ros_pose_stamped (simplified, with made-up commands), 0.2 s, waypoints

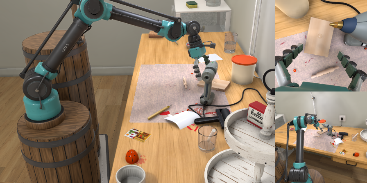R 186 789 51, 22 26 -94, 77 -64 1, 116. Camera 1540 304 733, -88 9 -47, 12 99 -5
pose: {position: {x: 0.1861, y: 0.7889, z: 0.0506}, orientation: {x: -0.892, y: -0.418, z: -0.159, w: 0.071}}
gripper: {position: 0.1160}

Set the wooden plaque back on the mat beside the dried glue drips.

pose: {position: {x: 0.1822, y: 0.7919, z: 0.0482}, orientation: {x: -0.893, y: -0.418, z: -0.154, w: 0.071}}
